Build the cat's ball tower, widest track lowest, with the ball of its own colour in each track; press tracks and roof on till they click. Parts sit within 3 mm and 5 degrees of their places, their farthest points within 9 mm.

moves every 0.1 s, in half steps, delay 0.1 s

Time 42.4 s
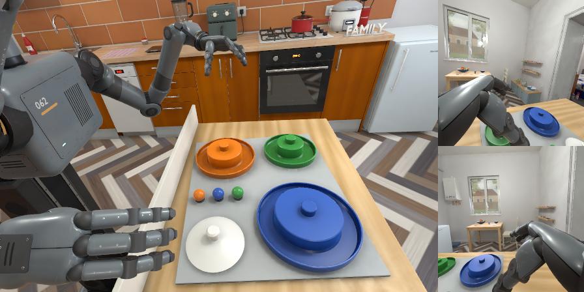C536 R466561292554565554584461462096t517487622i529606624m506607625r482607621e431485335 L498552429513563423406532511096t517513622i529394624m506393625r482393621e411600475

hold
R500494500 L500494500
R500480500e500482500 L500480500e500482500
R500464500e500464500 L500464500e500464500
R498454500e498456502 L498454500e502456502
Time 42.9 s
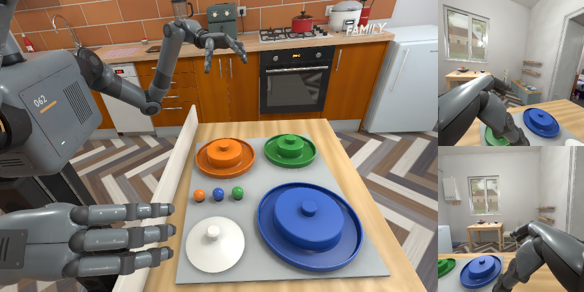C536 R466558292554565554584461462096t517487622i529606624m506607625r482607621e430483336 L499549429513563423406532511096t517513622i529394624m506393625r482393621e412598475

R498452500e496458504 L498452500e504456502
R500456500e498458504 L500454500e502458500
R500464500e502462496 L500464500e498462498
R500480500e508470490 L500480500e492472496
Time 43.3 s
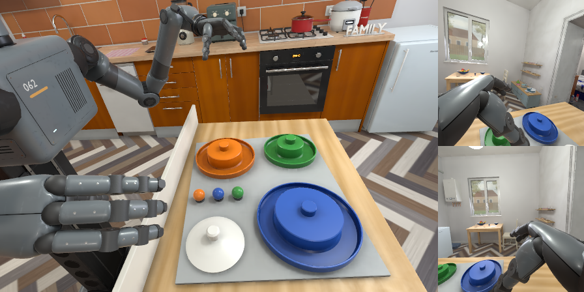C536 R466548293554565554584461462096t517487622i529606624m506607625r482607621e430473337 L498539429513563423406532511096t517513622i529394624m506393625r482393621e412588475

hold
hold
hold
hold
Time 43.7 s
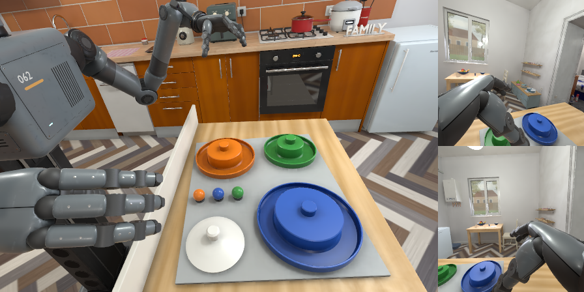C536 R466547292554565554584461462096t517487622i529606623m506607625r482607621e431470335 L498537429513563423406532511096t517513622i529394623m506393625r482393621e411585475

hold
R500498500 Le493492516
Le481478543
Le474468557
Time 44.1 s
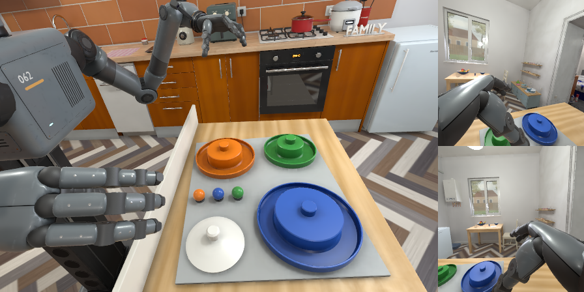C536 R466546292554565554584461462096t517487622i529606623m506607625r482607621e431469335 L498537429513563423406532511096t517513622i529394623m506393625r482393621e411584476

Le472462559
L500498500e472456559
Le472452555
Le472450551
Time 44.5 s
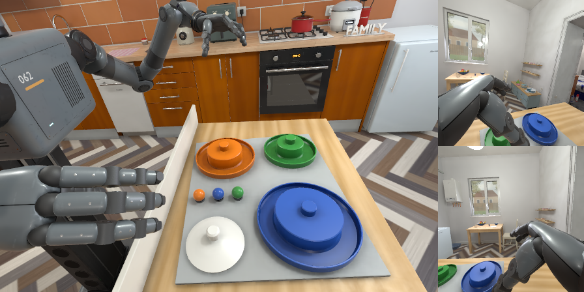C536 R466546293554565554584461462096t517487622i529606623m506607625r482607621e431470335 L498537429512563423406532511096t517513622i529394623m506393625r482393621e405576489

Le477458539
hold
hold
hold
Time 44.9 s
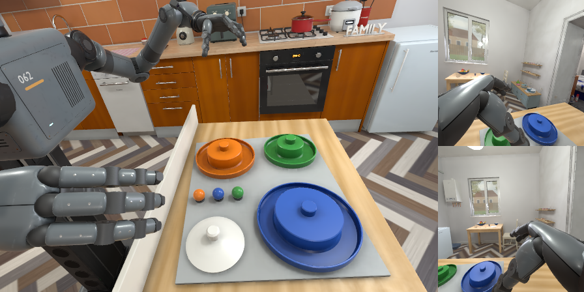C536 R466546293554565554584461462096t517487622i529606623m506607625r482607621e431470335 L498537429513563423406532511096t517513622i529394623m506393625r482393621e401567497

hold
Lr501507501
Lr503532498
Lr505561475
Lr504556450
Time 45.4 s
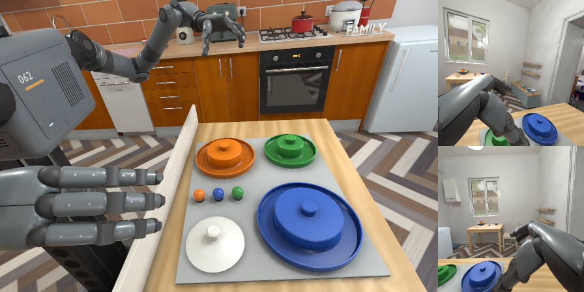C536 R466546293554565554584461462096t517487622i529606623m506607625r482607621e431470336 L498537429513563423406532511096t517513622i529394623m506393625r484415621e401568497

Lr502532453
hold
Lr500502492
Lr500500495
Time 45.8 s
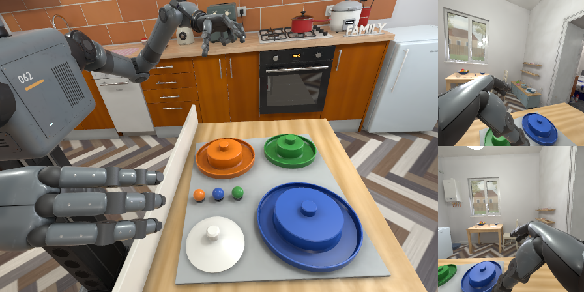C536 R466546293554565554584461462096t517487622i529606623m506607625r482607621e431470336 L498537429513563423406532511096t517513622i529394623m506393625r487461571e401568497

L498508494502502500500t500495501i500504501m500505500r500499496
L497522482504506500500t500490502i499510501m500511500
L497538466506510498500t500487502i499511501m500512500
L496556452510514496500t500488501i499512500m500512500
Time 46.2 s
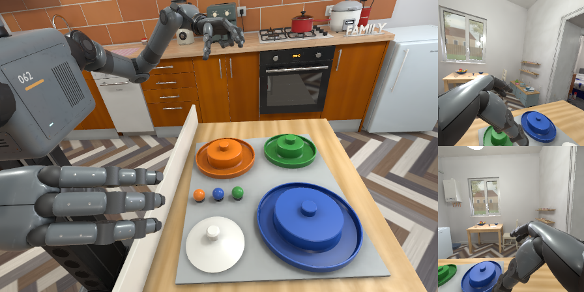C536 R466546293554565554584461462096t517487622i529606623m506607625r482607621e431470336 L498540426510564424406532514089t517507623i528402625m506401625r487460567e401568497

L496570442512516496500i499511500m500512500
L496576436514518498500i499511500m500512500
L496576436514518498500t500497498i500505500m500510500
L494578436514518496500t500492499i500505500m500505500
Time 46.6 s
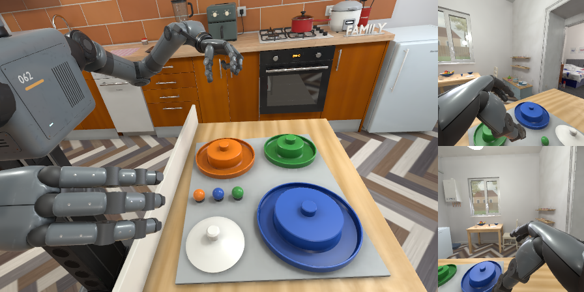C536 R466546293554565554584461462096t517487622i529606623m506607625r482607621e431470336 L497556413503571430410533529065t517497624i527415625m506416625r487460567e402571494

L494578436514518496500t500497500i500501500m500501500
L494576436512518498500t500488500i499509500m500507499r500500499
L494576436512518498500t500498500i500502500m500501500r500499500
L496576436514518496500t500496500i500501500r500500501
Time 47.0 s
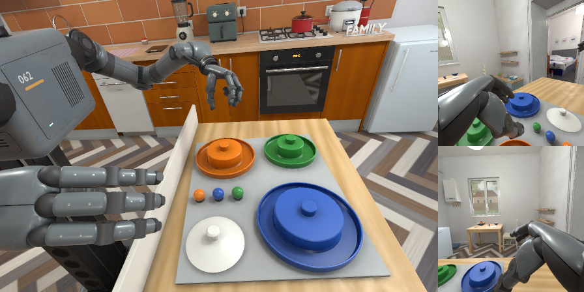C536 R466546293554565554584461462096t517487622i529606623m506607625r482607621e431470336 L495574399495577437416531545050t517488624i526421625m506422624r487460566e407574489

L496576436514518496500r500500501
L494576436514518498500
L494576436514518498500
L494578436512518496500
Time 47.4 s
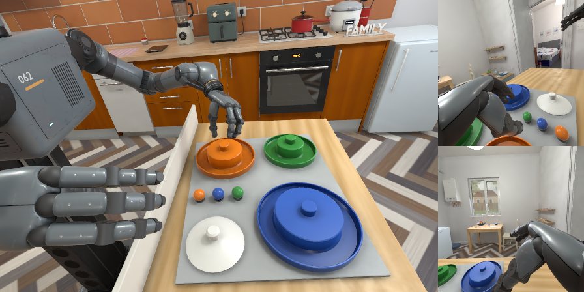C536 R466546293554565554584461462096t517487622i529606623m506607625r482607621e431470336 L494591385488584447425527560050t517487624i527420625m506420625r487460567e413578482

L494576436512518496500
L492572442512516496500
L492562454510512496500
L493548468506506498500
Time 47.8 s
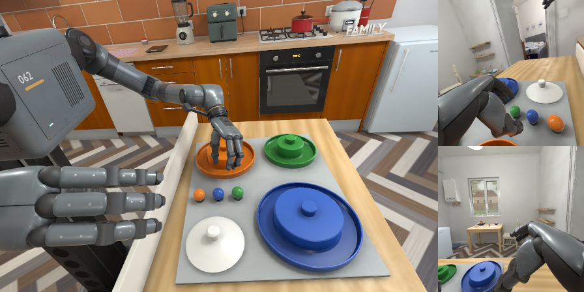C536 R466546292554565554584461462096t517487622i529606623m506607625r482607621e431470336 L492608372485589457434524572050t517487624i527420625m506420625r487460567e419581473

L495528482502502500500
L498512494
L500502500
hold
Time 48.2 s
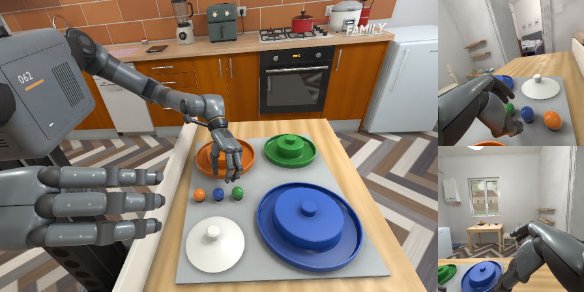C536 R466546293554565554584461462096t517487622i529606623m506607625r482607621e431470336 L491613369484589458436523573050t517487624i527420625m506420625r487460567e420582470

hold
L494512488t500499500i500501500
L489526476t500495500i500503500m500502500r500500499
L487534470t500498500i500502500
L487534472t500495500i499505500m500505500
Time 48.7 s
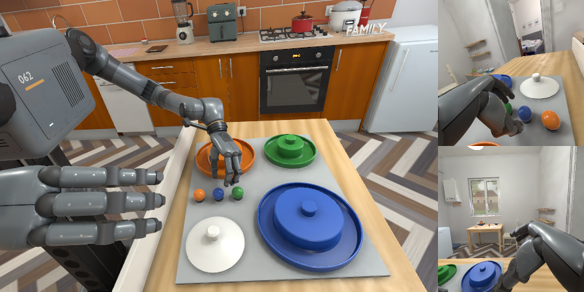C536 R466546293554565554584461462096t517487622i529606623m506607625r482607621e431470336 L490616367484589458436522573048t517485624i526421625m506420625r487460567e420584468

L491532478t500496500i500505500m500505500
L494526486t500496500i499506500m500505500
L496518490t500496500i499506500m500505500
L498510494t500496500i499506500m500505500
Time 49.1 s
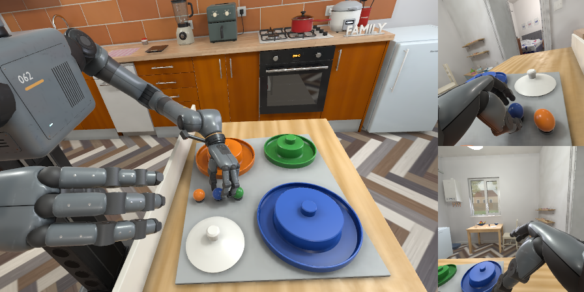C536 R466546292554565554584461462096t517487622i529606623m506607625r482607621e431470336 L488623362484589458436523573038t517481624i526427625m506426625r487460566e419586464

Lt500496500i499506500m500505500
L500502500t500501500i500501500m500505500
Lm500505500
Lm500505500
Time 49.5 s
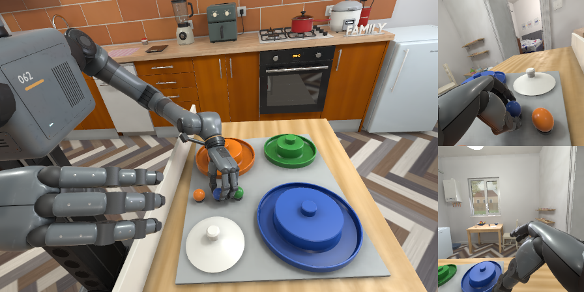C536 R466546293554565554584461462096t517487622i529606623m506607625r482607621e431470336 L488624361484589458436523573031t517479624i526431625m506432625r487460566e418587463

Lm500505500
Lt500494499i500503499m500501499
L500496500t500489499i500505499m500502499r500500498
L500480500t500489498r500500497
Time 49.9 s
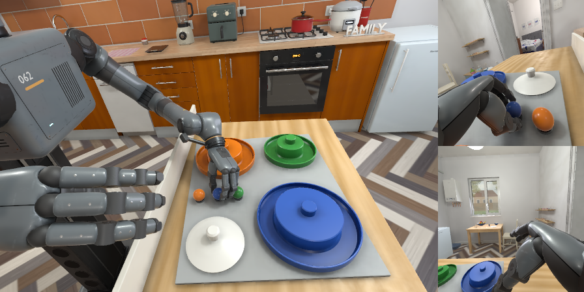C536 R466546293554565554584461462096t517487622i529606623m506607625r482607621e431470336 L488625361484589458436523573031t517481624i525432625m506436625r487460566e418587463

L506460502500498500500t501490498i500505499m500504498r500500497
L520440501500490500500t501489498i499507499m500505498r500500497
L538432501500480500500t501489498r500500497
L562442502500474500500r500500497
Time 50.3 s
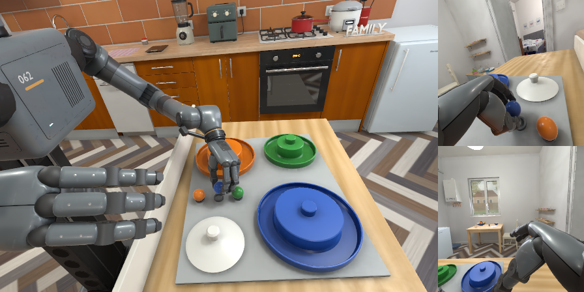C536 R466546293554565554584461462096t517487622i529606623m506607625r482607621e431470336 L490617361486589458433523571029t517478624i525432625m506435624r487460563e420586464

L582460503500472498500r500500497
L594482503500470498500
L596498503500470500500t501487498i499507498m500506498r500499497
L598508503500470498500t502485497i499508498
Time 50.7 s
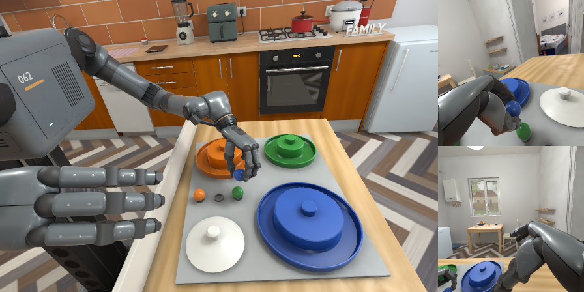C536 R466546293554565554584461462096t517487622i529606623m506607625r482607621e431470336 L507607361495590456420523556028t517478624i525432625m506435624r487460559e425584457

L598512503500470498500t502484496i499509497m500507497
L596516501500470498500r500499499
L594518501500470498500
L588520501500472498500r500499499e534468449
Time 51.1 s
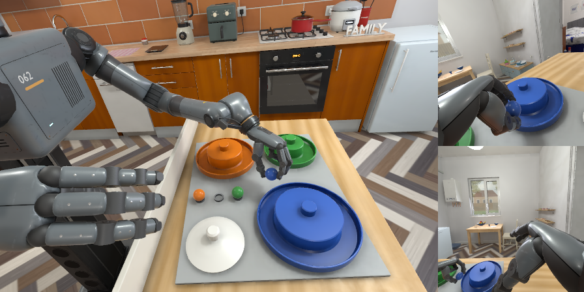C536 R466546293554565554584461462096t517487622i529606623m506607625r482607621e431470336 L529610362505589456410523536028t517478623i525433625m506435624r487458557e432581445

L576520501500474498500e533464455
L552524504500482498500
L524528501
L508520500
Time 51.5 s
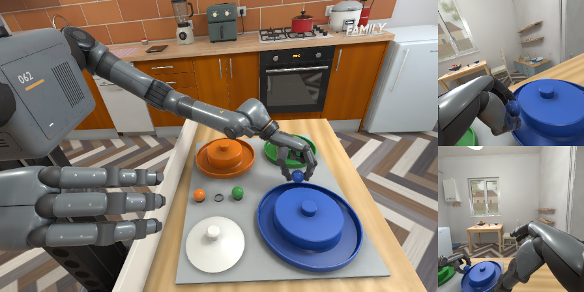C536 R466546292554565554584461462096t517487622i529606623m506607625r482607621e431469336 L545614362513589457405523520028t517478623i525433624m506436624r486457556e439574435

Lt502489498i499506499m500504499
L500502502500498498500
hold
L498500500t501489498
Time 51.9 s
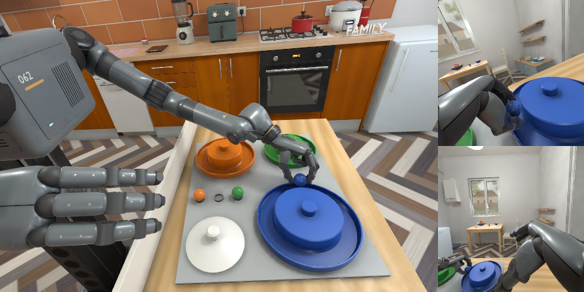C536 R466546293554565554584461462096t517487622i529606623m506607625r482607621e431469336 L546617362514589457405524519028t517478623i525432625m506435624r486457556e439574433

hold
L500500500
L502508498
L502518494
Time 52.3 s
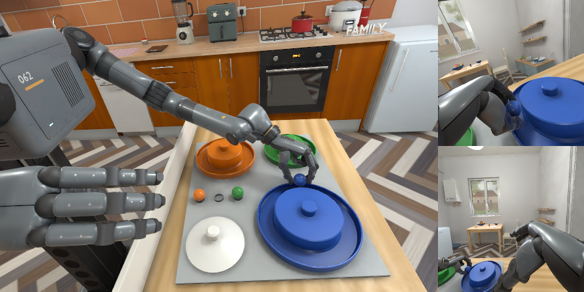C536 R466546292554565554584461462096t517487622i529606623m506607625r482607621e431470335 L546617362514589457405524519028t517478623i525432625m506435624r486457556e439575433

L502524492
L502526494t500492499i500505499m500503499
L500522498t500497500i500502500m500501500
L500516500t500501500i500499500m500499500
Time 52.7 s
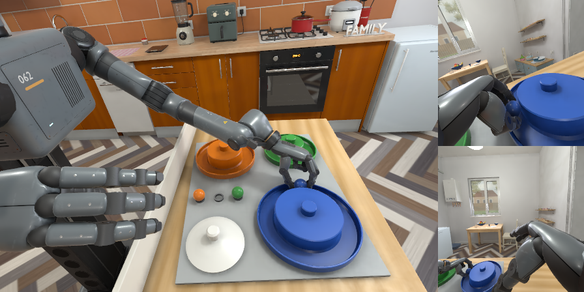C536 R466546292554565554584461462096t517487622i529606623m506607625r482607621e431469336 L547622361514589457405524519028t517478623i525432625m506435624r486457556e439574430

L500510500i500498500m500499500
L500504500t500501500i500498500m500498500
Lt500502500i500498500m500497500
Lt500504500i500498500m500497500
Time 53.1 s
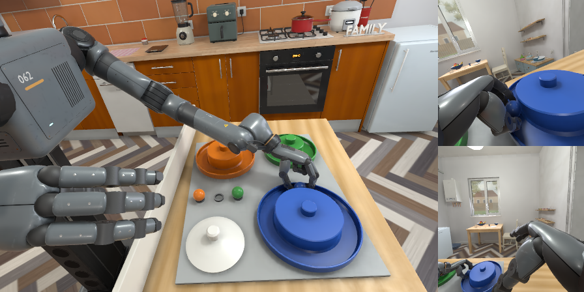C536 R466546293554565554584461462096t517487622i529606623m506607625r482607621e431469336 L547624361514589457405524519032t517480624i526430625m506433625r486457556e439574429

Li500498500
Lt500504500
Lt499504500
Lt499504500
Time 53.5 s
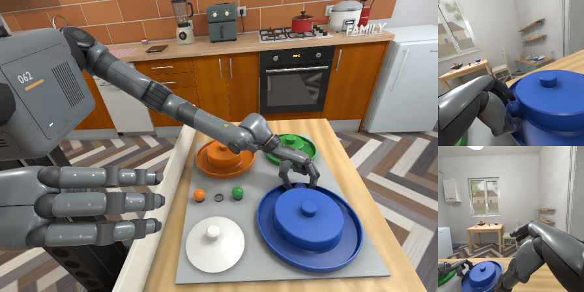C536 R466546292554565554584461462096t517487622i529606623m506607625r482607621e431470335 L547624361514589457405524519036t518481623i526428625m506430625r486457556e439574429

hold
Lt498504500
hold
hold
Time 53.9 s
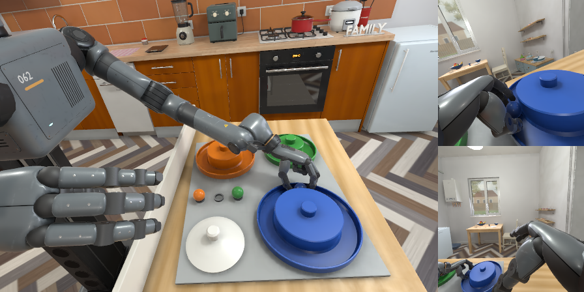C536 R466546292554565554584461462096t517487622i529606623m506607625r482607621e431470335 L547624361514589457405524519037t518483623i526427625m506430625r486457556e439574429

hold
hold
hold
Lt497502500
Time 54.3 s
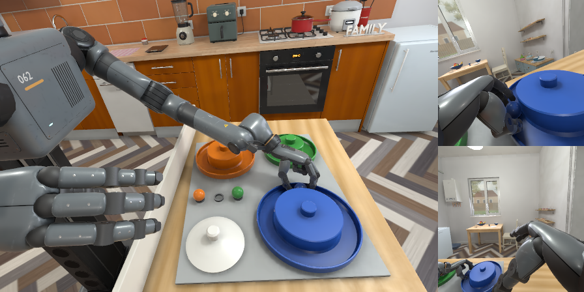C536 R466546292554565554584461462096t517487622i529606623m506607625r482607621e431469335 L547624361514589457405524519038t518483623i526427625m506430625r486457556e439574429

hold
L498488502
L496468504t497503501i500499500m500499500
L485448517500496502500t500506501i501493500m500490500r500501505
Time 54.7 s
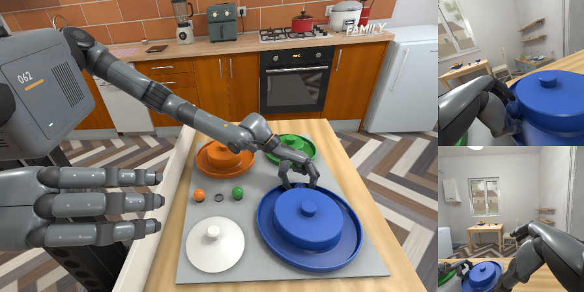C536 R466546292554565554584461462096t517487622i529606623m506607625r482607621e431470335 L546623361514589457405524519039t516484623i526427625m506430625r486457556e439574429

L463442535500490504500t501503500i501492500e478530567
L442450554498484504500t502500500r500501505e461542579
L426466566496482506500r500501505
L420478573496480506500m500499500r500501505
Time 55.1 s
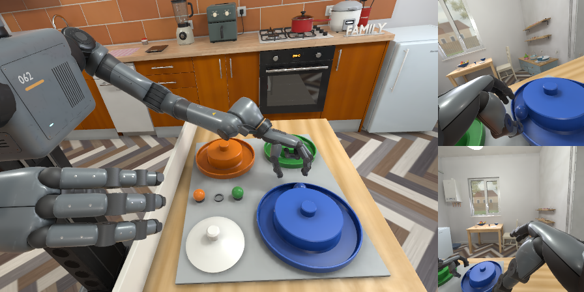C536 R466546292554565554584461462096t517487622i529606623m506607625r482607621e431470336 L539612368515589458403522512051t516488624i527420625m506421625r487459561e434580442

L420482573498480506500t500499500r500501504
L420482571498480508500i500501500
L420484573498480508500r500500501
L420484573498482508500
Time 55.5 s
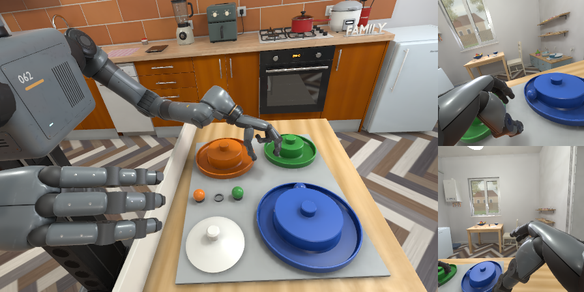C536 R466546293554565554584461463096t517487622i529606623m506607625r482607621e431470335 L522607384518589458402518496051t517487624i527420625m506420625r487460566e418590455

L418484573498482508500
L418482573498480508500e425512543
L420484573498480508500e425508541
L424488569498482506500e427504534
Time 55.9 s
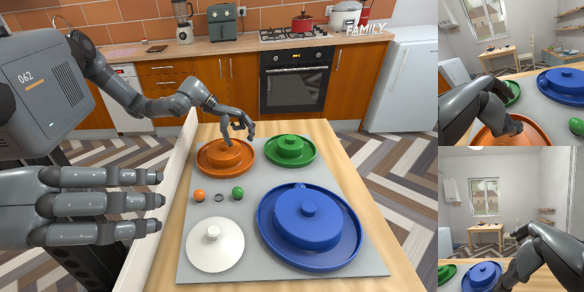C536 R466546293554565554584461463096t517487622i529606623m506607625r482607621e431469335 L504603400520589459403513481050t517487624i527420625m506420625r487460566e401595464

L430492562498484506500
L449502542498488506500
L471518521500494504500
L488520504
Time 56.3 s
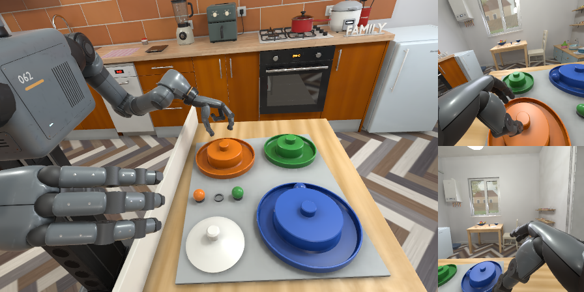C536 R466546293554565554584461462096t517487622i529606623m506607625r482607621e431470336 L490601413521589460405509469050t517487624i527420625m506420625r487460566e386596470

hold
L500504500
hold
Li500501500m500501500
